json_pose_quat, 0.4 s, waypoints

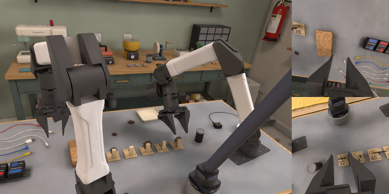R 195 -55 82, -61 12 -78, 18 98 1, 45. L 313 357 111, 0 0 -100, 16 99 0, 41. Camera -282 398 541, 76 -46 -46, -48 -87 8
{"right": {"position": [0.195, -0.055, 0.082], "rotation": [0.327, -0.084, -0.941, -0.035], "gripper": 0.045}, "left": {"position": [0.313, 0.357, 0.111], "rotation": [0.001, 0.080, 0.997, -0.002], "gripper": 0.041}}

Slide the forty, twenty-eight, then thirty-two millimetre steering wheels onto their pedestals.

{"right": {"position": [0.186, -0.050, 0.113], "rotation": [0.295, -0.080, -0.951, -0.038]}, "left": {"position": [0.313, 0.357, 0.110], "rotation": [0.002, 0.079, 0.997, 0.000], "gripper": 0.042}}
